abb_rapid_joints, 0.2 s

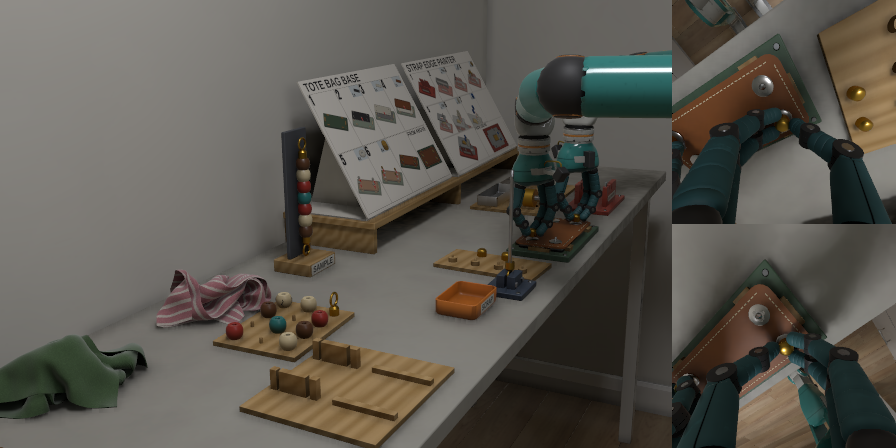R joints 77 65 -65 123 81 -87 -147, 388 -179 47, -1 1 -100, -75 -66 0, 8, tips 0 -13 146, 12 11 147, -12 12 147. L joints 104 27 -86 85 -87 77 127, 457 -45 48, -1 0 -100, 68 74 -1, 8, tips 0 14 145, 12 -11 147, -12 -12 146. Torso joints 456. Base. Camera 273 1489 484, 34 -90 -27, -94 -35 -3
T_ROB_R: MoveAbsJ [76.6,64.5,-65.0,122.9,81.2,-86.6,-146.7], vmax, fine, tool0;
T_ROB_R: g_MoveTo 7.5;
T_ROB_R: Set_thumb [0.0,-13.1,145.6];
T_ROB_R: Set_index [11.5,10.9,146.6];
T_ROB_R: Set_middle [-11.5,12.1,147.2];
T_ROB_L: MoveAbsJ [103.7,26.8,-86.3,84.9,-87.4,77.0,126.7], vmax, fine, tool0;
T_ROB_L: g_MoveTo 8.2;
T_ROB_L: Set_thumb [0.0,13.7,145.0];
T_ROB_L: Set_index [11.5,-10.8,146.6];
T_ROB_L: Set_middle [-11.5,-12.3,146.0];
Set_torso [455.7];
Set_base [0.0,0.0,0.0];

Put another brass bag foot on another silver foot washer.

T_ROB_R: MoveAbsJ [76.4,64.4,-65.1,122.8,80.9,-86.4,-146.8], vmax, fine, tool0;
T_ROB_R: g_MoveTo 0.0;
T_ROB_R: Set_thumb [0.0,-7.0,142.9];
T_ROB_R: Set_index [11.5,7.1,145.2];
T_ROB_R: Set_middle [-11.5,5.6,144.9];
T_ROB_L: MoveAbsJ [103.5,26.6,-86.4,84.6,-87.5,76.9,126.6], vmax, fine, tool0;
T_ROB_L: g_MoveTo 0.0;
T_ROB_L: Set_thumb [0.0,8.2,142.8];
T_ROB_L: Set_index [11.5,-6.4,145.1];
T_ROB_L: Set_middle [-11.5,-9.6,145.1];
Set_base [0.1,0.2,0.0];
